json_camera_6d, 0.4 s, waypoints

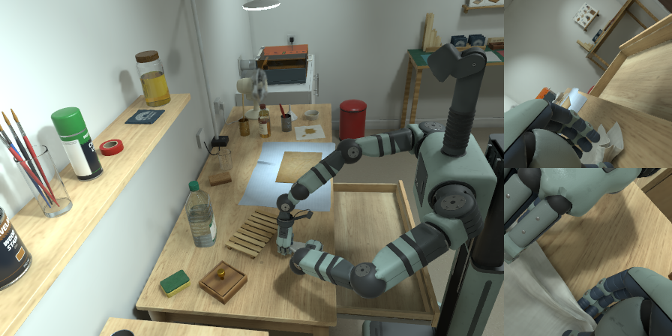R 148 307 1433, 25 55 79, -33 82 -47, 22, tips 12 22 105, 17 57 105, 3 57 106, -11 57 102. L 245 328 1381, 26 54 80, -32 83 -45, 23, tips 12 -22 105, 18 -57 105, 3 -57 105, -11 -58 103. Base. Camera 1858, -10 -83 -54
{"right": {"position": [0.148, 0.307, 1.433], "rotation": [0.909, 0.143, -0.391, -0.330, 0.820, -0.467], "gripper": 0.022, "thumb": [0.012, 0.022, 0.105], "index": [0.017, 0.057, 0.105], "middle": [0.003, 0.057, 0.106], "ring": [-0.011, 0.057, 0.102]}, "left": {"position": [0.245, 0.328, 1.381], "rotation": [0.911, 0.137, -0.390, -0.319, 0.832, -0.454], "gripper": 0.023, "thumb": [0.012, -0.022, 0.105], "index": [0.018, -0.057, 0.105], "middle": [0.003, -0.057, 0.105], "ring": [-0.011, -0.058, 0.103]}, "base": [0.000, 0.000, 0.000]}

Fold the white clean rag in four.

{"right": {"position": [0.146, 0.301, 1.427], "rotation": [0.909, 0.147, -0.389, -0.348, 0.782, -0.517], "gripper": 0.027, "thumb": [0.012, 0.020, 0.105], "index": [0.017, 0.059, 0.105], "middle": [0.003, 0.059, 0.106], "ring": [-0.011, 0.060, 0.102]}, "left": {"position": [0.243, 0.324, 1.374], "rotation": [0.911, 0.136, -0.390, -0.334, 0.798, -0.502], "gripper": 0.030, "thumb": [0.012, -0.018, 0.105], "index": [0.018, -0.060, 0.105], "middle": [0.003, -0.061, 0.105], "ring": [-0.011, -0.060, 0.103]}, "base": [0.000, 0.000, 0.000]}
